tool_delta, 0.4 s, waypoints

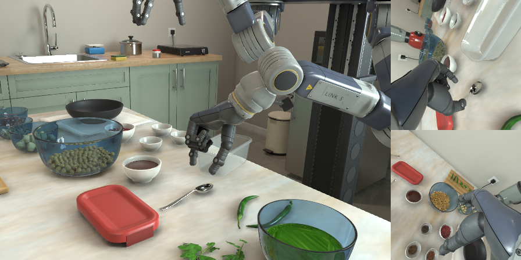R -80 10 914, 0 100 0, -78 0 -62, 96, tips 15 -12 123, 21 106 124, 4 106 125, -13 107 122, -28 104 102. L 24 282 666, -29 92 -28, 70 0 -72, 25, tips 15 -19 124, 16 -74 125, 6 -44 74, -10 -40 66, -21 -39 60. Camera 350, 1 30 95, 100 -3 0

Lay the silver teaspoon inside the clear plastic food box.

R500500500500500500500 L525498548501499500500t500500500i500500500m500500500r500501500l501500500
